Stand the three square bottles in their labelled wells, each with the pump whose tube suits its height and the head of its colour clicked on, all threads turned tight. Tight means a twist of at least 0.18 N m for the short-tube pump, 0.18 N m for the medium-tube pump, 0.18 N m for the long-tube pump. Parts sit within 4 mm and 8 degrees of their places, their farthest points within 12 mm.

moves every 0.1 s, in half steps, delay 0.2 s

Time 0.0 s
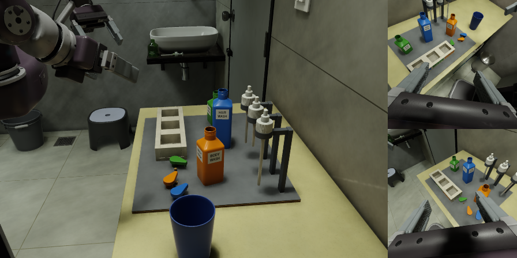C528 R461547406540557572589494455094e431446369 L436550484551566445427499431094e392447498

hold
B501503495
B505512482
R499498502 L499500502 B510524465
R499498511 B515533451
B519539441
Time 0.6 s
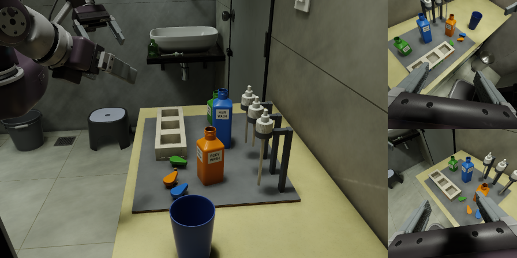C528 R460547405544557570586494450094e428446371 L439550484548567443424499436094e396447503

B520543436
B520543436
B518538442
B514530454
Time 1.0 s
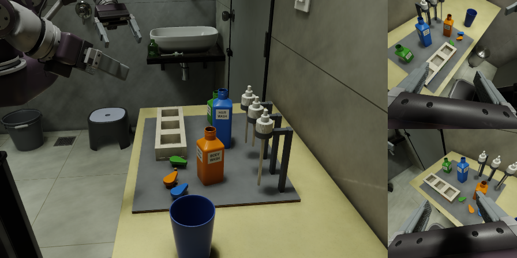C528 R457547412555557561577494437094e421446380 L449550493538566435414499449094e408447514

B509521469
B505510485
hold
hold
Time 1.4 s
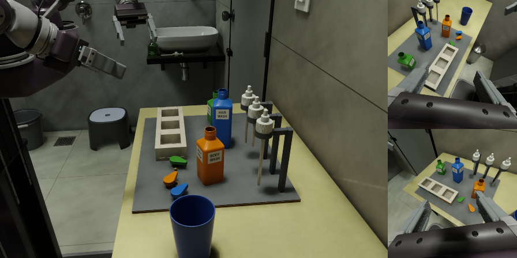C528 R457547415562557553568494427094e415446389 L459550497529566431408499461094e422447524

hold
hold
hold
hold
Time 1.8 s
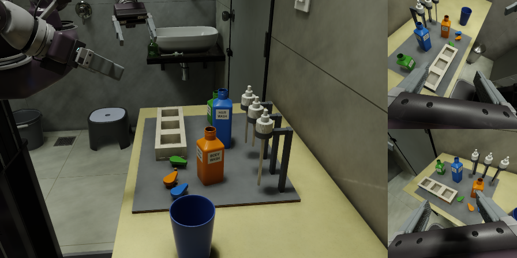C528 R456547414562557554568494427094e415446389 L458550495529566431408499460094e422447524

hold
hold
hold
R498502499 L498502499
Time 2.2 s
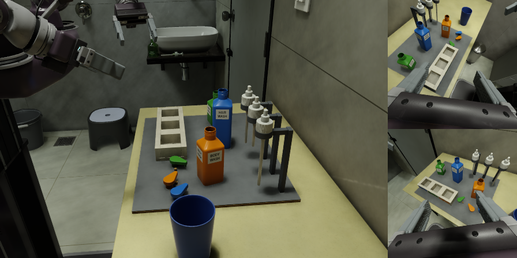C528 R456547415562557554568494427094e415446389 L459550496529566431408499460094e422447524

R499514502e500514500 L500514500e500514500
R499530502e499532502 L499530502e498532499
R500542500e501544498 L499542502e500542500
R500548500e505548494 L500548500e505546503
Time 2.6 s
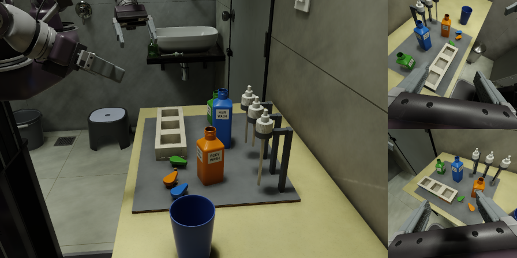C528 R456551414562557554568494427094e416449389 L458554496529566431408499460094e423450524

R500548500e505548494 L500548500e505546503
R498540499e498542504 L498540499e498542499
R498526499e489528513 L498526499e490530493
hold
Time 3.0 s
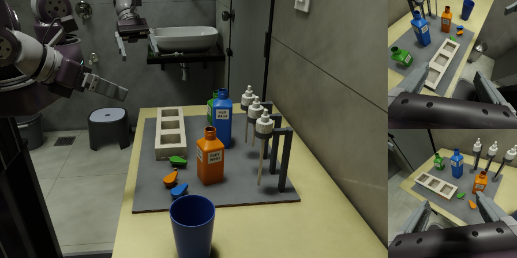C528 R456561414562557554568494427094e416460388 L459564496529566431408499460094e423460525

hold
hold
hold
hold
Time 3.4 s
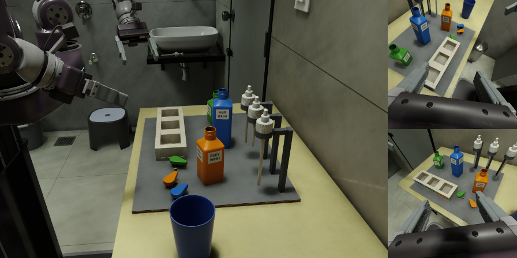C528 R456563414562557554568494427094e415461389 L458565496529566431408499460094e422462524

L512490499507504499500
L525486499518508495500
L541500497537520491500
L556514498556534489500
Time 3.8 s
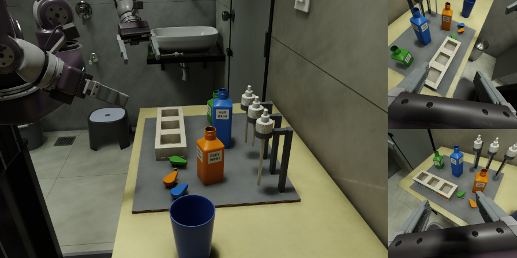C528 R456563414562557554568494427094e415461389 L460564496528569433407501462094e422461523

L564522500561544487500
L571528501560550486500
L576532499553558486500
L579534498546564487500
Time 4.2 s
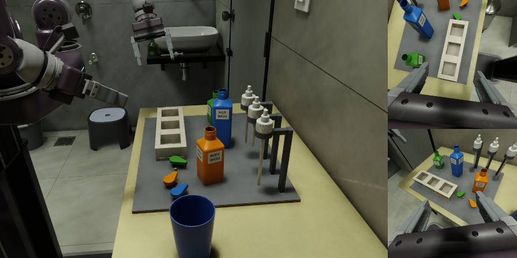C528 R456563414562557554568494427094e415461389 L473568496519589459402518494094e424458513

L582538495540568486500
L585540494534570485491
L585538494531572486500
L585538494532572484500
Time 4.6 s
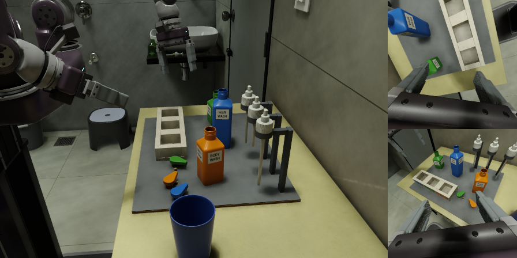C528 R456563414562557554568494427094e415461389 L494578495514598484419521555085e442467504

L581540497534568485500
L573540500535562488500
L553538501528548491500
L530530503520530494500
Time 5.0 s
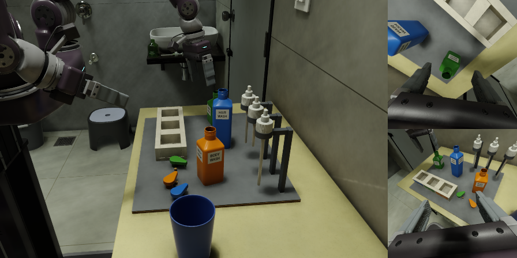C528 R457563414562557554568494427094e415461389 L512586493519598500460508591085e454479498

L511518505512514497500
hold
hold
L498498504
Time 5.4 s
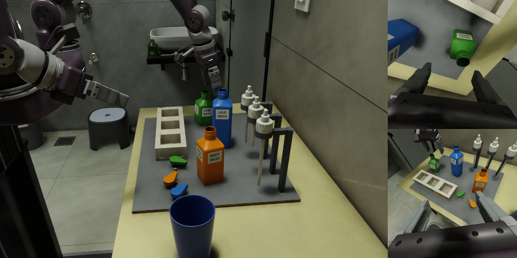C528 R457563414562557554568494427094e415461389 L517591493522597507473499596085e457483496

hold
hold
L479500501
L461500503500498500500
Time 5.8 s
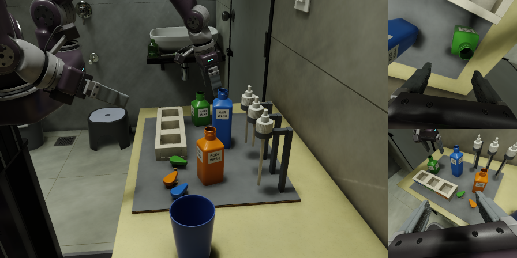C528 R457563414562557554568494427094e415461389 L517591494522597507473499596085e457483496

L449498504499496502500
L446498505499494502500
L456500503
L470502503
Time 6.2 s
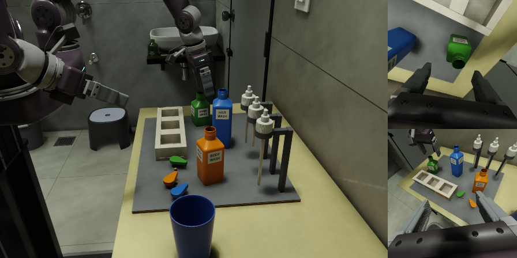C528 R456563414562557554568494427094e415461389 L507591494521597507470499595085e453479496

L483500503500498500500
hold
hold
hold
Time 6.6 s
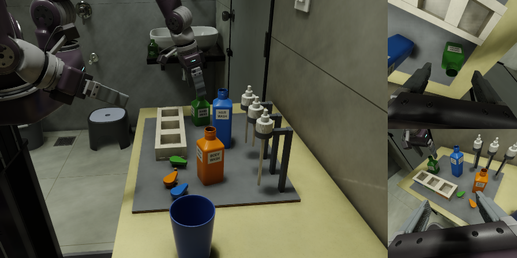C528 R457563414562557554568494427094e415461389 L503591494521597508469499595085e452478496

hold
hold
L496496503
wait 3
L503522504
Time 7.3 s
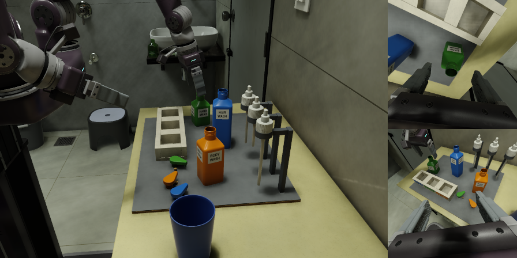C528 R457563414562557554568494427094e415461389 L503591495521597508469499595085e451477496

L507546503500502500500
L511560505
L513564506
L511558505
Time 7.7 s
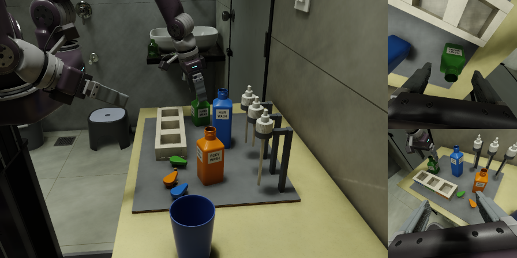C528 R456563414562557554568494427094e415461389 L505600495521598508470499595085e456484496

L507546503
L505530503
L501518503
L499508502
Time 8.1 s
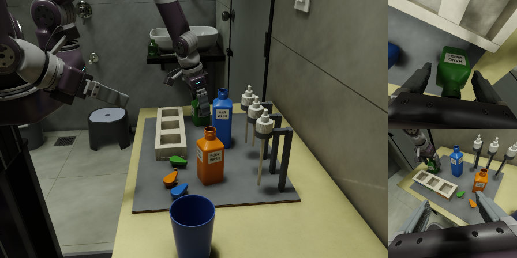C528 R457563414562557554568494427094e415461389 L507610496521598507470499595085e461493496

hold
hold
hold
L499498502500500500470
hold
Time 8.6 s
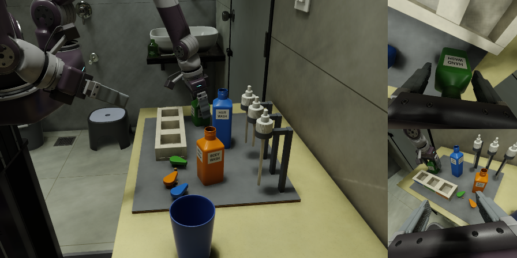C528 R457563414562557554568494427094e415461389 L507612496521598507470499595085e462494496

L497498501
hold
hold
L497498501500500500493
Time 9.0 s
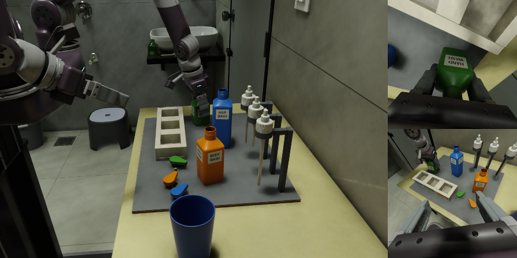C528 R457563414562557554568494427094e415461389 L507612496521598508470499595060e462494496

L497486501
L496464500500500500504
L489446495500504500500
L483440485500508500500
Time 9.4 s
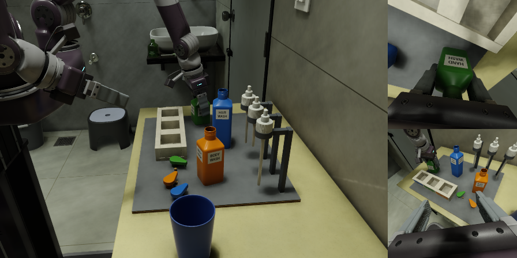C528 R457563414562557554568494427094e415461389 L507608496521598508470499595060e460491496

L469444472499510502500
L454452458499512502500
L443466448500514500500
L435478440500516500500
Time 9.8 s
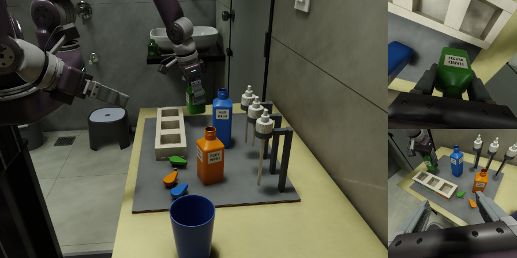C528 R456563414562557554568494427094e415461389 L502597492521598506476499597060e455483495

L434488439499514502500
L437496441499514502500
L447504453499512502500
L462514468497508501500
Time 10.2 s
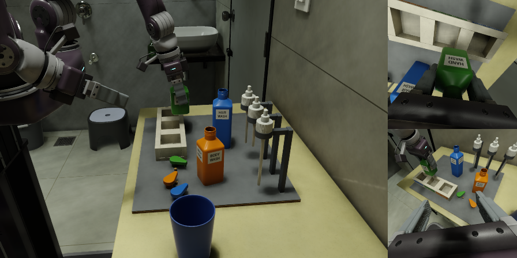C528 R456563414562557554568494427094e415461389 L488593477522597504488499599060e444475486

L477516483
hold
L497502501500500500500
hold
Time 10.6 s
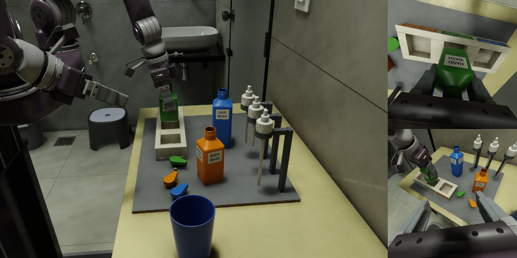C528 R456563414562557554568494427094e415461389 L483595472522598502492500600060e442476484

hold
L499522502502502501500
L501546503
L501552503500502500500
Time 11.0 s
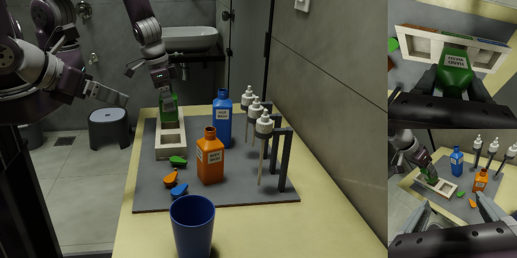C528 R456563414562557554568494427094e415461389 L483597472521598503492499600060e443478483

L501546503
L499534502
L497520501
hold
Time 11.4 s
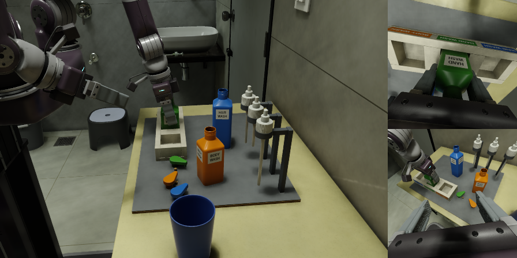C528 R457563414562557554568494427094e415461389 L483607472521598503493499600060e445486482

hold
L499500502
hold
R500496500498498499500
R501488489488494497500
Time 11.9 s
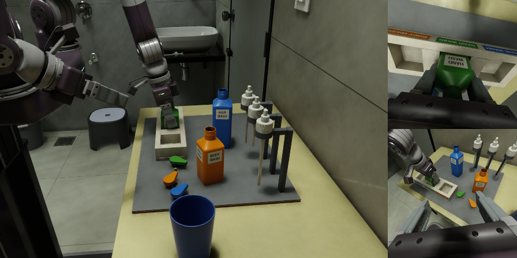C528 R456563414562557554568494427094e415461389 L483609472521598503493499600060e445489482

R502480477477486493500
R506484465458472486500
R506494459442458483500
R508502455434452484500
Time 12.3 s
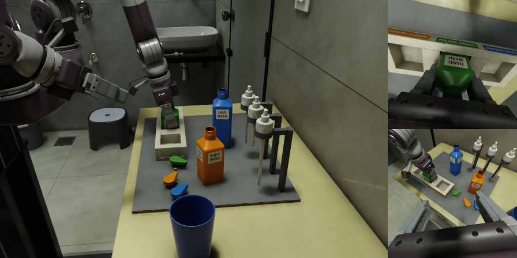C528 R457560410560562551574482435094e413458393 L483609472521598503493499600060e445489482

R509506453434450484500
R507508452435446487500
R505508453438442490500e499496511
R506510454441440494500e505496503
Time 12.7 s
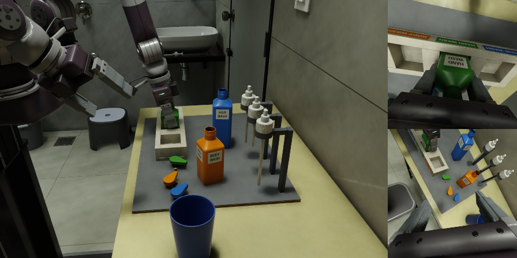C528 R459561400552576538585450484094e408456401 L483609472521598503493499600060e445489482

R507510452443440495500e511496496
R506510454444438497500e513496495
R505510453446436501500
R505510453449436504500
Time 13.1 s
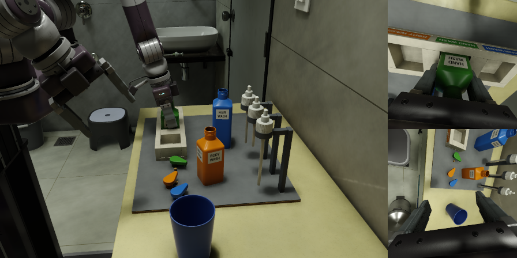C528 R461564387541589521571454554094e410455401 L483609472521598503493499600060e446489482

R504510455449432509500
R503510461449426513500
R503506466453426515500 L499500502500500500513
R500502482471454510500
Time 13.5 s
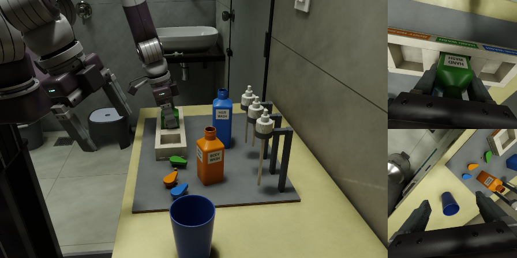C528 R462567377529596504530487594094e414455400 L483609472521598503493499600060e446489482

R497500496
R495500502498500499500
L495492502
L493468501
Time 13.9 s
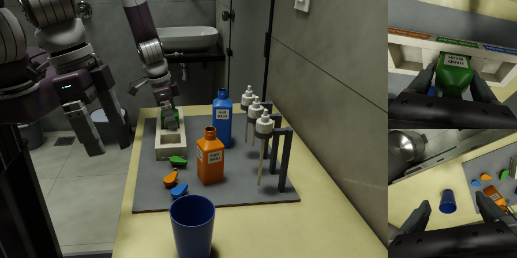C528 R463567374524597497510500599094e416454400 L483609472521598503493498600073e446489482

L492440498
R499498502500500500500 L493422486501496498500
L497414470502492496513
L507422448501488494500
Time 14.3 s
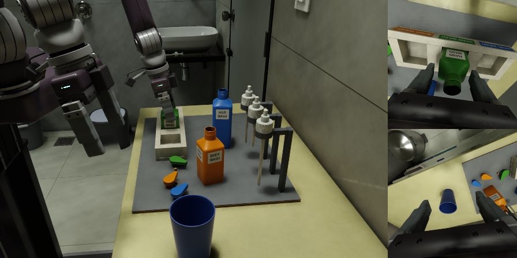C528 R463568374525597497510500599094e416455400 L482600472522598503493498600073e444482482

L519438427501488494500
R497498501 L529454412500488496500
L532470405500488496500
L536480402501488494500
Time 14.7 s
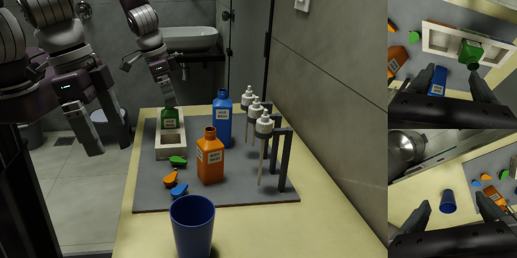C528 R463567374525597497510501599094e416455400 L486584456526596507483498599073e436473476

L538488403500488491500
L538492403500488491500
L537492405499488493500
L538496407499488493500
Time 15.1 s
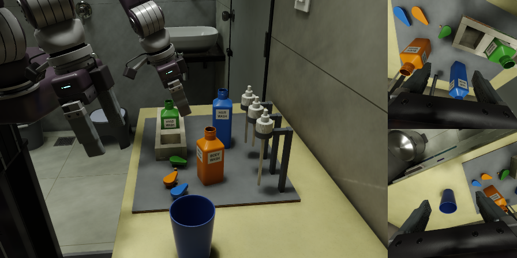C528 R463568374525597497510501599094e416455400 L495581434530595511473497596086e439481464

L537500413500490491500
L533510436499494493500
L524516463498496495500
L512512484
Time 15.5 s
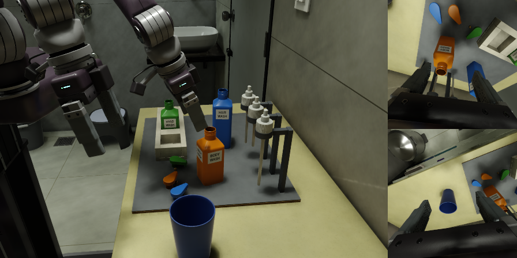C528 R463568374525597497510501599094e416455400 L503581416533593514466498594086e441492454

hold
hold
hold
hold
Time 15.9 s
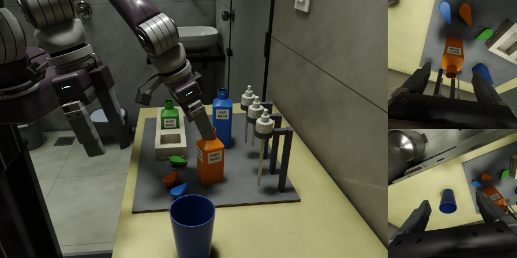C528 R463567374525597497510500599094e416454400 L505583413534593514465499594086e443499451

hold
R496498503
R496496505 L498498504
hold
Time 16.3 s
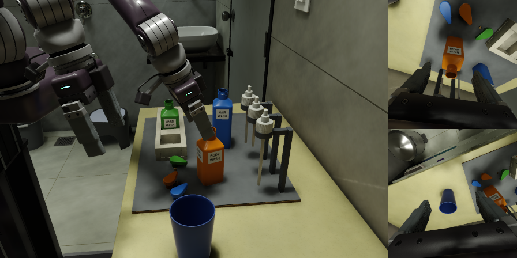C528 R463568374525597497510500599094e416455400 L505583413534593514465499594086e443499451

hold
hold
L508518506
L518542509
